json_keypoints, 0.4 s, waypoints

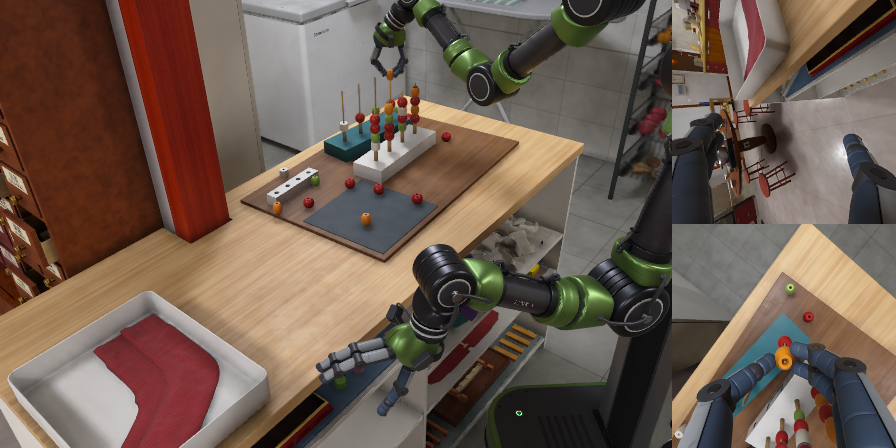R 459 -755 204, -1 -20 -98, -100 -3 1, 14, tips 0 -17 145, 12 15 147, -12 15 147. L 593 352 103, 78 20 -60, -58 -15 -80, 126, tips 0 75 145, 12 -74 147, -12 -74 147. Base. Camera 581 1011 861, 3 -83 -56, -100 0 -6
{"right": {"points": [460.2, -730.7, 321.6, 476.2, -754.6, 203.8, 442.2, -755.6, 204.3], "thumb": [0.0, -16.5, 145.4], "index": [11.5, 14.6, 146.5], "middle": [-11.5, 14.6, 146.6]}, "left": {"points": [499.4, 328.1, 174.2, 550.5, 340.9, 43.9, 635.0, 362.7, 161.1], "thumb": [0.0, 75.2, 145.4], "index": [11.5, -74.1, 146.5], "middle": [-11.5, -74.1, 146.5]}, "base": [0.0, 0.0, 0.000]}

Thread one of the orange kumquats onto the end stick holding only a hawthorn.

{"right": {"points": [460.2, -730.5, 281.5, 469.2, -754.6, 163.9, 449.2, -755.2, 164.2], "thumb": [0.0, -10.3, 143.3], "index": [11.5, 10.5, 145.3], "middle": [-11.5, 9.5, 144.8]}, "left": {"points": [499.6, 328.2, 174.1, 550.6, 340.8, 43.8, 635.1, 362.7, 161.0]}}
